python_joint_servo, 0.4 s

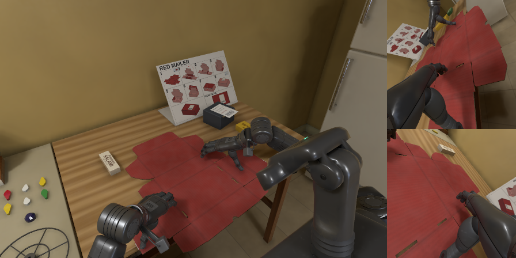R joints 78 39 -43 114 62 -84 22, 556 -116 855, 9 7 -99, 81 58 12, 96, tips 15 -33 110, 21 126 110, 4 126 111, -12 127 108, -30 122 87. L joints 59 59 -19 129 88 -81 -10, 448 202 857, 18 -4 -98, -45 89 -12, 96, tips 15 29 113, 21 -122 114, 4 -123 115, -13 -123 111, -28 -118 91. Torso joints 118. Base. Camera 31 328 1496, 70 -43 -57, -53 -85 -2
right.servo_j([1.367, 0.680, -0.744, 1.986, 1.076, -1.466, 0.390])
right.gripper.move(0.096)
right.move_thumb(0.015, -0.033, 0.110)
right.move_index(0.021, 0.126, 0.110)
right.move_middle(0.004, 0.126, 0.111)
right.move_ring(-0.012, 0.127, 0.108)
right.move_little(-0.030, 0.122, 0.087)
left.servo_j([1.030, 1.029, -0.334, 2.250, 1.536, -1.414, -0.181])
left.gripper.move(0.096)
left.move_thumb(0.015, 0.029, 0.113)
left.move_index(0.021, -0.122, 0.114)
left.move_middle(0.004, -0.123, 0.115)
left.move_ring(-0.013, -0.123, 0.111)
left.move_little(-0.028, -0.118, 0.091)
torso.move(0.118)
base.move(0.000, 0.000, 0.000)

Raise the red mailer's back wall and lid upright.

right.servo_j([1.313, 0.725, -0.739, 2.080, 1.026, -1.471, 0.474])
right.move_index(0.021, 0.126, 0.111)
right.move_ring(-0.012, 0.126, 0.108)
left.servo_j([0.990, 1.024, -0.336, 2.231, 1.553, -1.388, -0.262])
left.move_thumb(0.016, 0.029, 0.113)
left.move_index(0.022, -0.123, 0.114)
left.move_ring(-0.013, -0.124, 0.110)
left.move_little(-0.028, -0.119, 0.090)
